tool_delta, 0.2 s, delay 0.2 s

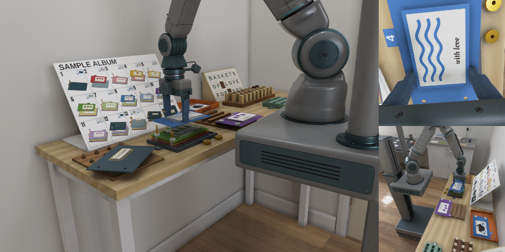R -52 254 956, 0 100 0, 66 0 -75, 79. Base. Camera 338, -1 29 96, 100 4 0

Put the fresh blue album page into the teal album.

R496501507500499489490 B500500500
